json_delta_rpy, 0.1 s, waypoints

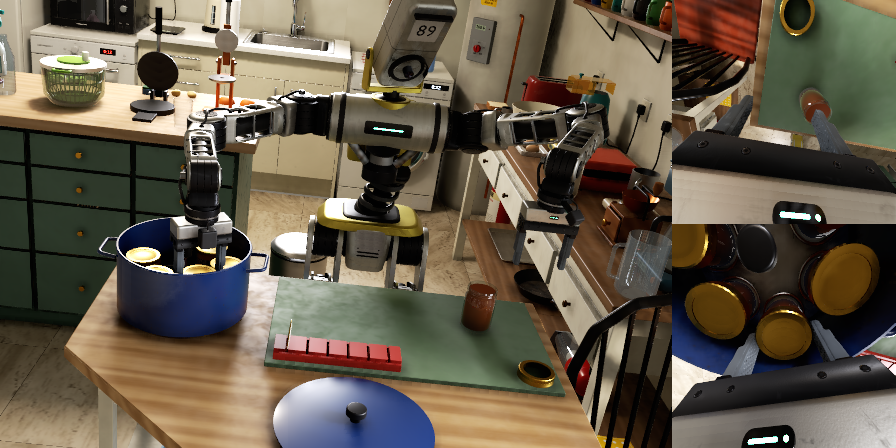R 558 -375 123, -1 0 -100, -50 87 1, 71. L 493 312 204, 0 0 -100, 0 -100 0, 83. Base. Camera 1859 -167 817, -92 4 -39, -1 99 12

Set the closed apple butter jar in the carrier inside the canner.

{"right": {"position": {"x": -1.0, "y": 0.1, "z": -10.0}, "grip": 0.57}, "left": {"position": {"x": -0.5, "y": -0.4, "z": 0.2}}}
